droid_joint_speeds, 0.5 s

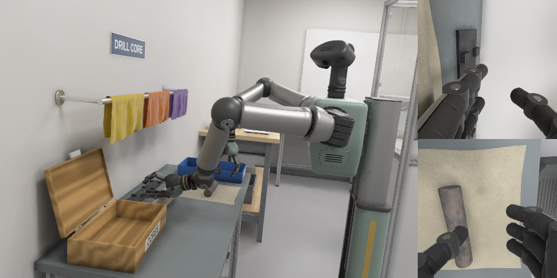R joints 112 36 -116 116 -71 10 -14, 476 -174 96, 0 0 -100, -100 -2 0, 44, tips 0 -32 145, 23 30 147, 0 30 147, -23 30 146. L joints 100 22 -144 99 -2 -64 -39, 727 150 66, 95 1 -33, 33 1 95, 35, tips 0 36 142, 23 -9 155, 0 -17 157, -23 -9 155. Torso joints 698. Base. Camera 209 1460 534, 21 -96 -17, -97 -23 7

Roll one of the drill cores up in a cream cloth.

[0.00, 0.00, 0.00, 0.00, 0.00, 0.00, 0.00, 0.65, 0.000, 0.000, 0.000, 0.000, 0.000, 0.000, 0.000, 0.000, 0.000, 0.000, 0.000, 0.000, -0.01, 0.07, 0.07, 0.07, -0.03, -0.02, -0.08, 0.72, 0.000, 0.000, 0.000, 0.000, 0.000, 0.000, 0.000, 0.000, 0.000, 0.000, 0.000, 0.000, -0.002, 0.000, 0.000, 0.000]
